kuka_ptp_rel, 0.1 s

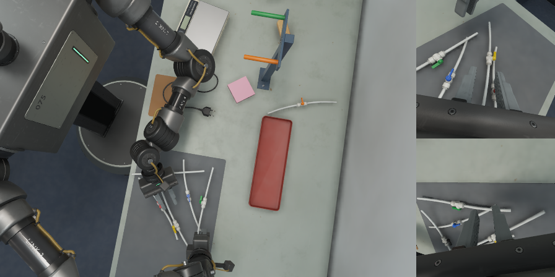R joints 89 28 -116 68 -55 25 -70, 608 -234 80, -7 32 -94, 42 -85 -32, 22. L joints 47 1 -86 99 -15 -66 -103, 455 -188 86, 57 -54 -62, -65 -76 6, 30. Torso joints 798. Base. Camera 523 -44 1175, -4 10 -99, 90 43 1

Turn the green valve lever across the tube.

R: PTP_REL {A1 -0.16, A2 0.39, A3 -0.26, A4 0.57, A5 1.34, A6 0.76, A7 -3.29}
L: PTP_REL {A1 -0.64, A2 -0.24, A3 1.15, A4 -0.30, A5 -0.90, A6 -1.59, A7 0.49}
